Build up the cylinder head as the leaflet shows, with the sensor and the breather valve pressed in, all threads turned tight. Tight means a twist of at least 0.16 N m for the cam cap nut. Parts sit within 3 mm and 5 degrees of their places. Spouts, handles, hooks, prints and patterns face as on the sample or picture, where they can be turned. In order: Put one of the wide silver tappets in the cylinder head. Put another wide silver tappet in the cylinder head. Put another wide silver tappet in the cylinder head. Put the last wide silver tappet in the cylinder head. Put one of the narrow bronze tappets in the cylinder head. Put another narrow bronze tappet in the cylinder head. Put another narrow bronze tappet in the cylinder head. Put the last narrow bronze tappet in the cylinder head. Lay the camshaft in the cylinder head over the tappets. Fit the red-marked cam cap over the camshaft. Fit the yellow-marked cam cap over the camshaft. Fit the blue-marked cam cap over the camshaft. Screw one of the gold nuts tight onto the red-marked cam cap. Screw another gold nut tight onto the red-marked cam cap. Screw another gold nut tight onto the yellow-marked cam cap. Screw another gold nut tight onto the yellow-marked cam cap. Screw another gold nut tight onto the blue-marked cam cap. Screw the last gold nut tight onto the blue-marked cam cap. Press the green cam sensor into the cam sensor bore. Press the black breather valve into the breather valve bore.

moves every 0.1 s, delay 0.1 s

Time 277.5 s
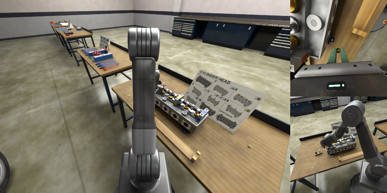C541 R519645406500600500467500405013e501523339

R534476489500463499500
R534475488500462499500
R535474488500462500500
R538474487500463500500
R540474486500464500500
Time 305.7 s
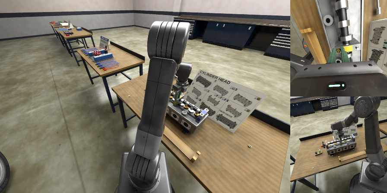C541 R559630393500600500593500535015e515520329

R499500498499537500500
R499500499500521500500
hold
hold
R499500499500501500510
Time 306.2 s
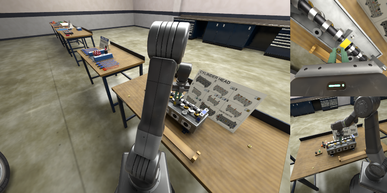C541 R559630393500600500600500492014e515520329

R499500499500501500508
hold
hold
hold
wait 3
R497488500500498500500
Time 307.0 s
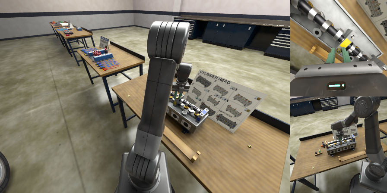C541 R559630393500600500600500491022e515520329

R493478503500496500500
R478481511500490500500
R463491519500483500500
R456499524501478500500
R455505525500475500500
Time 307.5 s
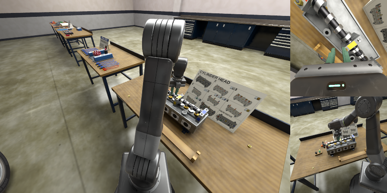C541 R548623399500600500599500511022e509519329

R456510525500473501500
R457512524500471501510
R457512523501469500500
R456513523501467500500
R457513523500466501500
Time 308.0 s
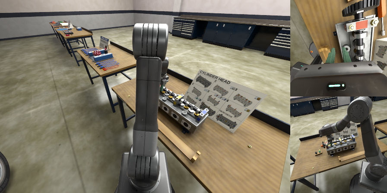C541 R524630413500600500578500562032e500523338

R457513524500465501500
R457513524501465500500
R457513523501465500500
R457513523500464501500
R458513524500464501500
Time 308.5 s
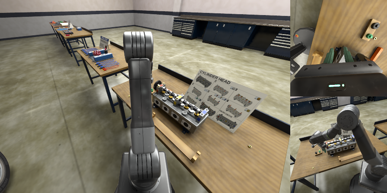C541 R500637427500600500522500598032e490531350

R458513524501466500500
R457513523501467500500
R458515523500468500500
R459518523500469501500
R461522522500471501500
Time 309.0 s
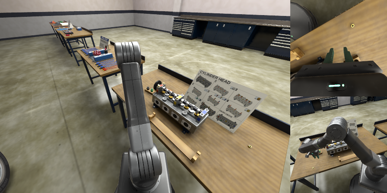C541 R476646441500600499458501591032e478543362

R464526520501473500500
R470532517501476500500
R476536513501480501500
R486533508500486501500
R494524503500491500500
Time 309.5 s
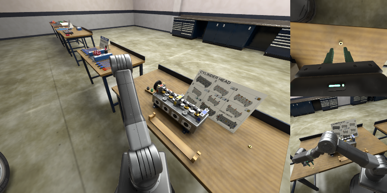C541 R460663451500600500422500563032e469559372

R499512500501495500500
hold
R501499499
hold
hold
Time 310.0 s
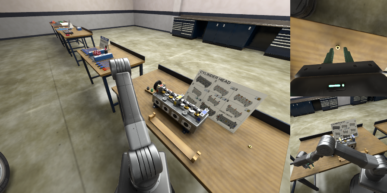C541 R459668452500600500419500558032e468561373

hold
R502499499
R502498499
R502498499
hold
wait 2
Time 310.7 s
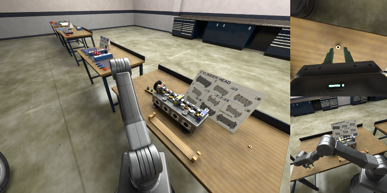C541 R459668451500600500419500558032e469560373

R501508499
R502517498500501500500
R502519498
R501515499
R501507500
